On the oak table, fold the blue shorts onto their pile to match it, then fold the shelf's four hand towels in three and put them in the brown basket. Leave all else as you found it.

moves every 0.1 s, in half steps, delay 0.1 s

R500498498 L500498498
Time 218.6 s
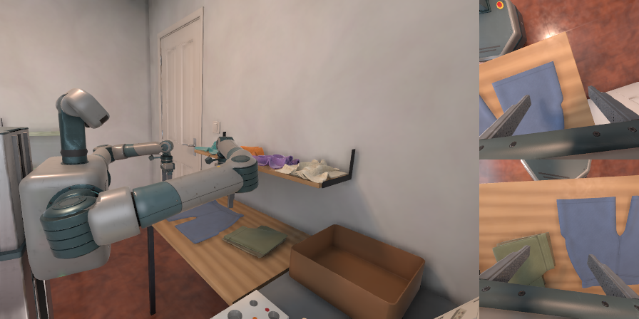C511 R487600506500600500451500587128e504544423 L398617584500600500451500587128e315562571

L506484498503502492500
L516464497507506479500
L526446496510510469500
L530438496511512463500
L532436496511514461500
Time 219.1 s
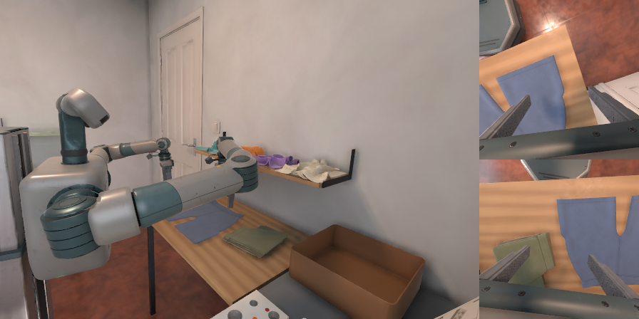C511 R487600506500600500451500587128e504544423 L401611584512599503455502589128e311562570

L532434496513514461500
L534432496513514461500
L532432496513512461500
L532432494511514461500
L532430494511512459500
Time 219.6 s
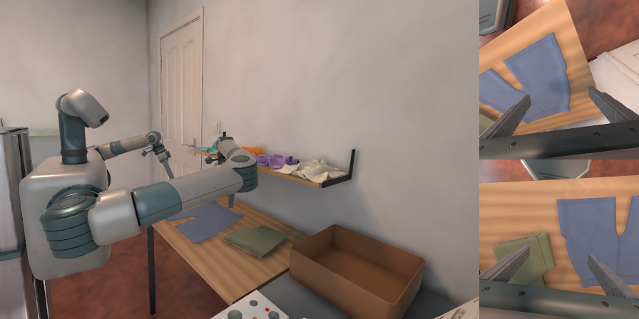C511 R487600506500600500451500587128e504544423 L408598584539591509465505594128e303563565

L532430494511514459500
L532428494511512459500
L530430494513514461500e472520480
L529428492513514461500
L529428492513514461500
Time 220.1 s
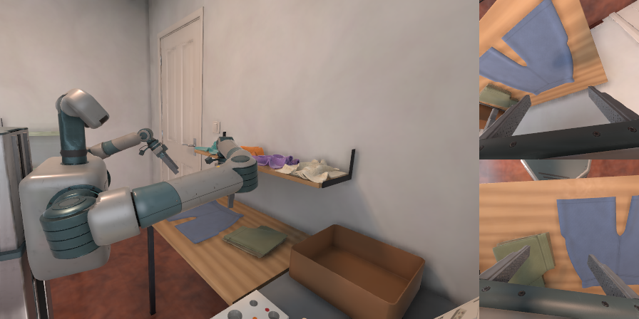C511 R487600506500600500451500587128e504544423 L414584583565575511476506597128e295566560

L529426492511512461500
L529426492511512459500
L527426492511512459500
L527428490511514459500
L527428490513514461500e491520491
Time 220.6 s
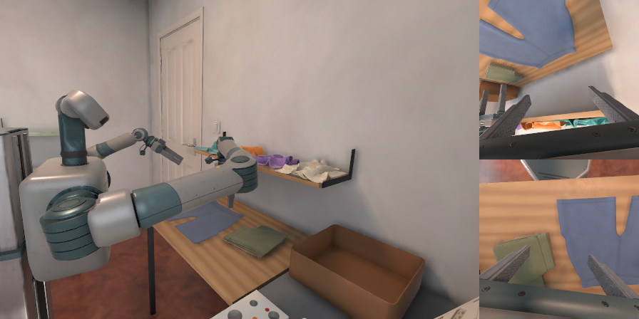C511 R487600506500600500451500587128e504545423 L421568581584553509487503599128e290569557

L522440492510510469500
L512462495507506479500
L504484496
hold
hold
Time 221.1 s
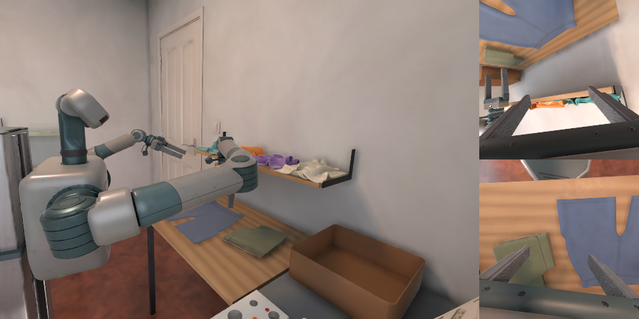C511 R487600506500600500451500587128e504544423 L424560581592537507493500600128e289572555

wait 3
L498496494
L498494494
hold
L500496496
hold
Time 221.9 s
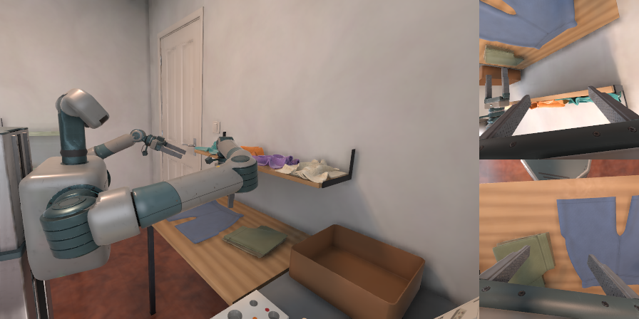C511 R487600506500600500451500587128e504544423 L424559580593537507493500600128e288572555

hold
B500501501
B499509505
B498522513
B496535522
B494546529
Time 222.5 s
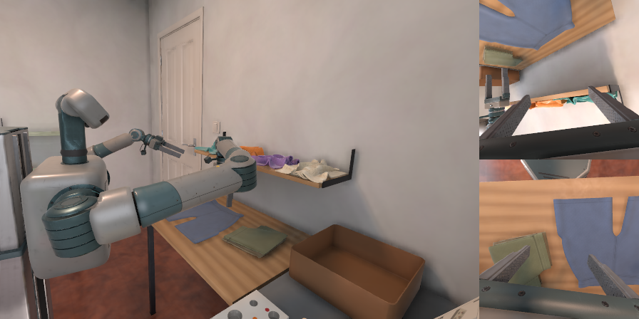C511 R484600511499600500450500587128e501544429 L420559584592538509491499600128e283572557

R494498500 B493552533
B493554534
B494551533
B495545529
B496534522
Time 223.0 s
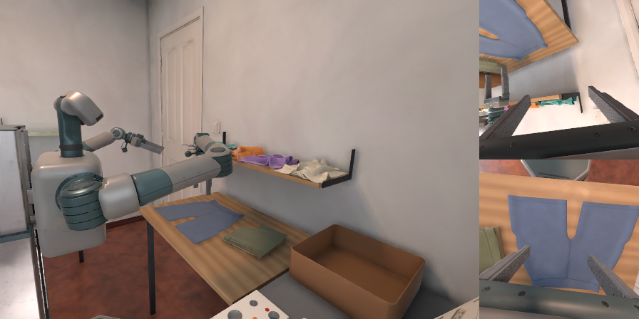C511 R453600546500600499440501580128e482544466 L380560611591537519479500598128e250572567

B497521514
hold
hold
hold
hold
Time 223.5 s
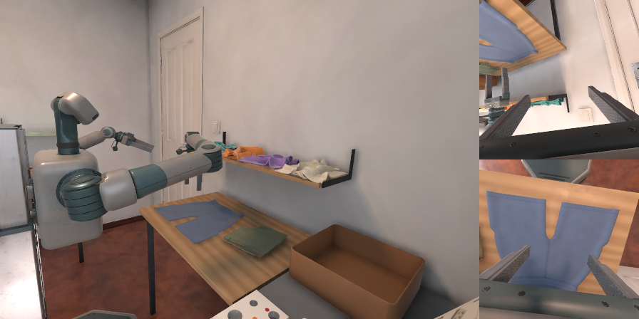C511 R442600557500600500436500577128e474544479 L366559619590537523475500597128e237572570

hold
hold
hold
hold
R476512480504500496493 L532516504498498504493
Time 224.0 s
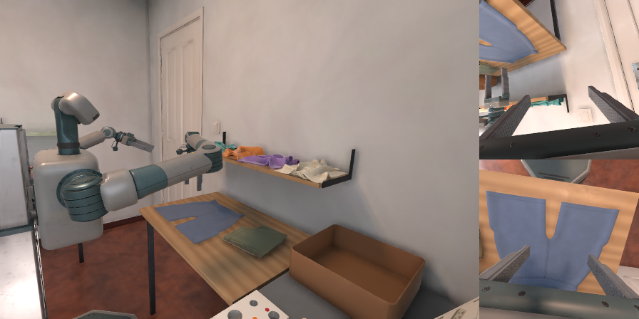C511 R441600557500600500436500577128e473544479 L366560619590537523475500597128e237572570

R451526465507500491485 L563536509497496508485
R437536455511500487500 L587550512497496512500
R437538455511500487478 L595554511497496514493
R439536458511500489500 L595554507497494514500
R441534464511500489476 L595556505497494512493
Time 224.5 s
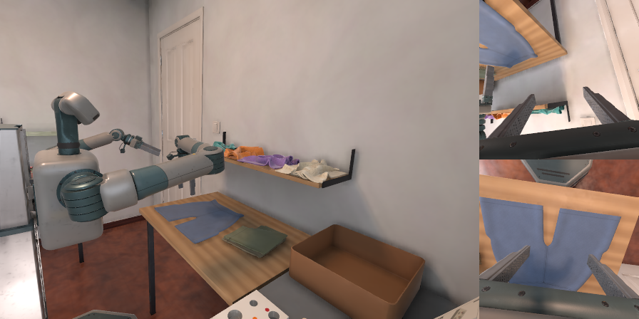C511 R433606552507600505437500577123e475546477 L378567621587543524473500596106e244567578

R448532472509500489500 L592556501497494512500
R454532477509500491494 L592556497497494512494
R457530487508500493500 L592556491497496510500
R458528495506500496494 L591556485499496508494
R452524507504498496500e466502535 L591556479499496508500
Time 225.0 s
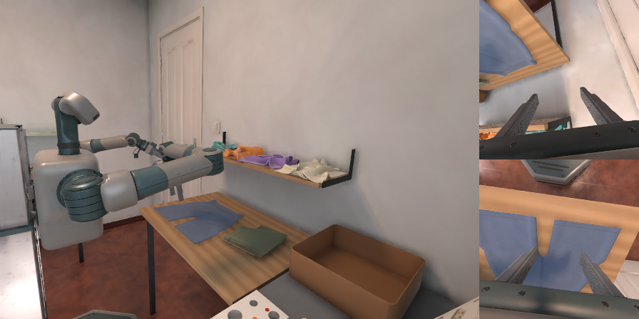C511 R422613546514598512437500577093e474547479 L398579622582552526469500595093e261561591

R451522516504500496494e461502539 L591554477499496508494e592480547
R450522524504500494500 L590554473497496508500e598482545
R448522530504500496494 L592554471497496508494
R448522534506500496500 L592558469497496510500
R451522538506500496494 L592560469499496510494
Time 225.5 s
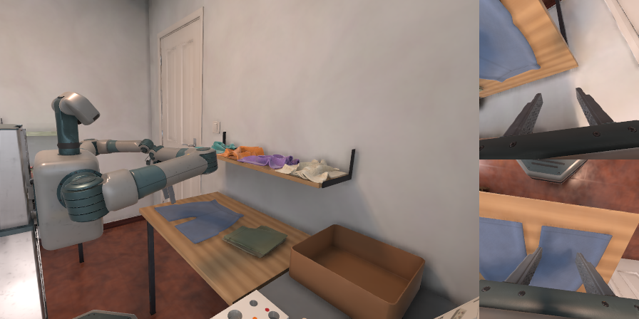C511 R412619550518597514437500577075e466548487 L417592617578557527467500594075e280557601

R453522538506500496500 L590558471499496508500
R457522537506500496495 L588560471497496508494
R462522535506500496500 L586560474497496508500
R466524533504500496496 L586562476497496508497
R470526528 L587564480499494508500e615514510
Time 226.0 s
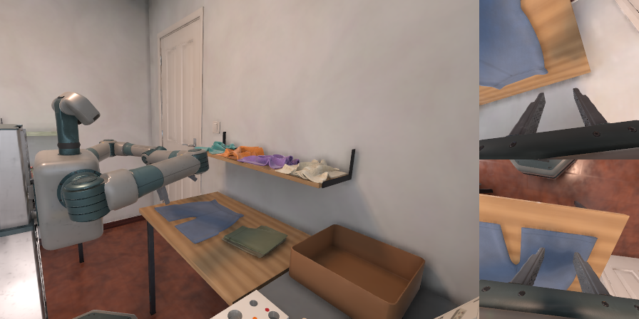C511 R402624559521596518437500577064e456551496 L437605612573563528464500593063e304558607

R474526526502498498497 L585566482498492506497
R476528524 L585566482498492506500
R476528522502500500497 L583568484498492506496
R478528522 L581568486498492506500
R480528522502500500496 L581572486498492506497
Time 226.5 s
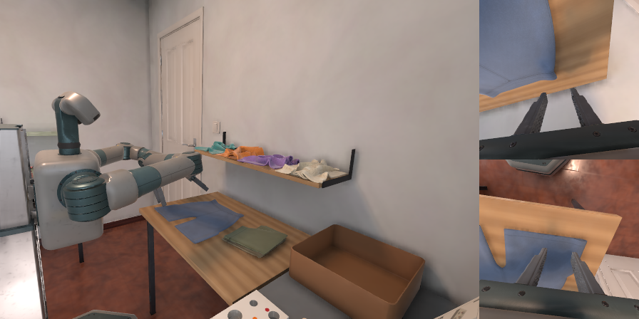C511 R397630565523596518436500577054e448555501 L455619608568567530460500591053e327563607

R482530521 L581572486496490506500
R483528519 L575570488e601536477
R489520513 L553548490498494502500
hold
L508506495500498500500
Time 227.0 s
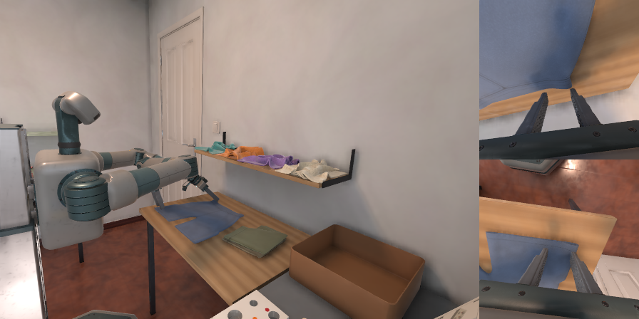C511 R393636569523596519436500577050e443559504 L471634606563571532454500589050e348570604

R498498498 L500498498
hold
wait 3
R500496496 L498496500
hold
hold
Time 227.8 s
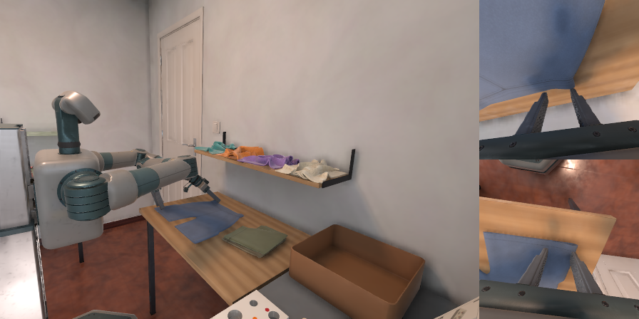C511 R393637570523595519436500577050e443560504 L472635606563571533454500589050e349570603

hold
L500498498
R500504498 L500502498
R498510496 L500508498
R498514496 L500510498
R498514496 L500508498
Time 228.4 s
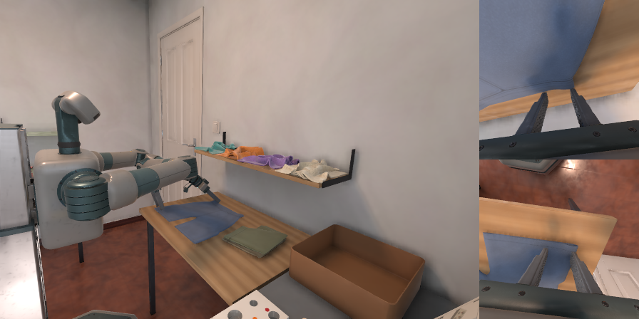C511 R393637570523595519436500577050e443560504 L472636606563571533454500589050e349571603

R498510496
R498504498 L500498496
R500498498 L500498496
R500498498 L500500498
R500500498 L500502498
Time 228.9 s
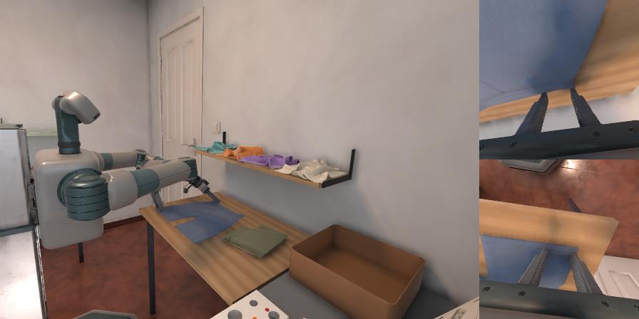C511 R393639569523595519436500577050e443561504 L472637606563571533454500589050e349572603

hold
L500500498
R498500496 L500500498
L500502498
R500502496
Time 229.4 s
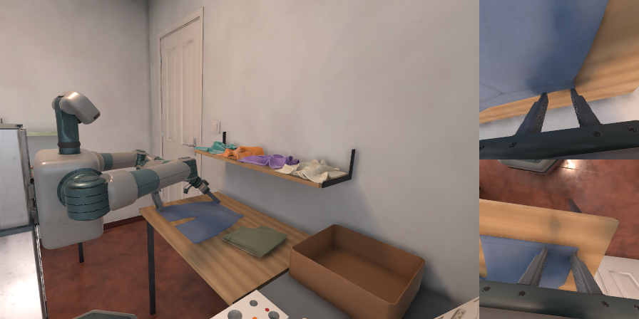C511 R392640569523595519436500577050e443562504 L472638607563571533454500589050e349572603

R500500498
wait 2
L500490498
L500482496
L493478492
L487482485
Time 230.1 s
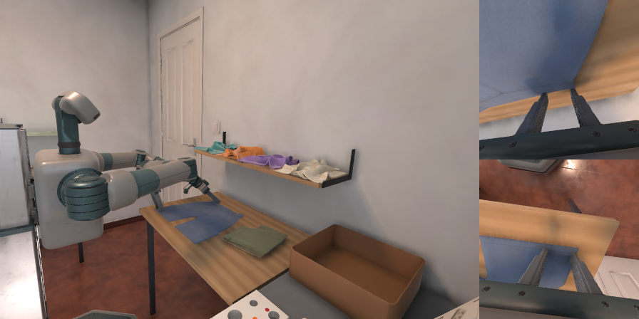C511 R392640569523595519436500577050e443562504 L472637606563571533454500589050e349572603

L483492485
L485502485
L489510491
L493514492
L498510496
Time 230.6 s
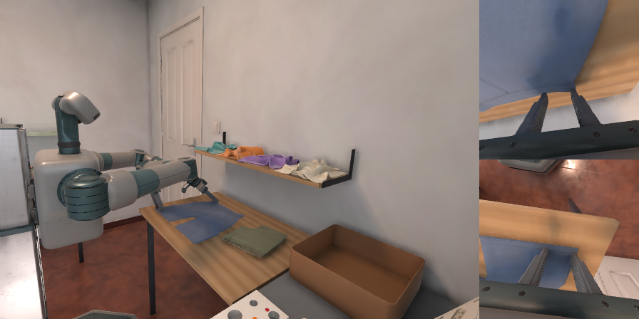C511 R392640569523595519436500577050e443562504 L469636604563571533454500589050e347572604

hold
hold
L500498496
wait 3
L500498498
R500502498 L500502498
R500504498 L500504498
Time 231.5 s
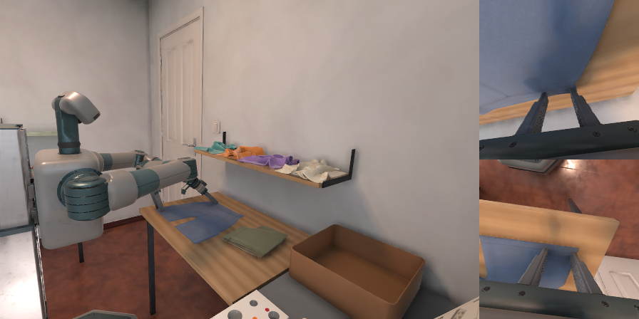C511 R392640569523595519436500577050e443562504 L469638604563571533454500589050e347573604

hold
L500502498
hold
L500502498
hold
L502502498
L502504498
R500504498500500502492 L502504498500500500491
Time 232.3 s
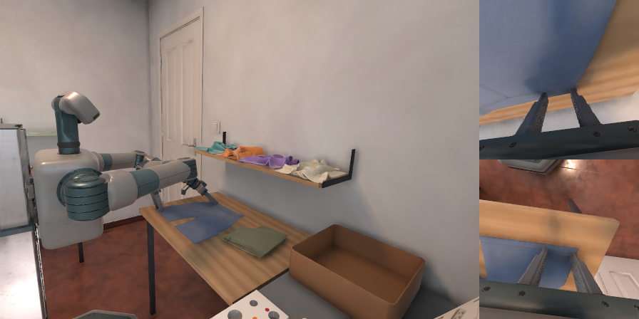C511 R392640569523595519436500577050e443562505 L469639604563570533454500589050e347574604

R502502496 L502502496
R504502494500500500490 L504502494500500502490
R503502492500500500493 L506504494500500502493
R505502490500500500490 L505504492500500502490
R505502490 L505504492500500500500
